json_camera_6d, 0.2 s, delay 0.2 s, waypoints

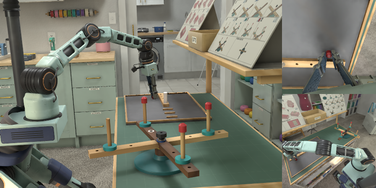R 73 3 1873, 20 94 29, -39 -20 90, 19. Base. Camera 1204, -4 -97 -22
{"arm": {"position": [0.073, 0.003, 1.873], "rotation": [-0.901, 0.288, -0.324, -0.386, -0.196, 0.901], "gripper": 0.019}, "base": [0.000, 0.000, 0.000]}

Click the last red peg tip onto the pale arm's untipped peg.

{"arm": {"position": [0.062, -0.015, 1.836], "rotation": [-0.900, 0.286, -0.328, -0.390, -0.191, 0.901], "gripper": 0.009}, "base": [0.001, 0.001, -0.001]}
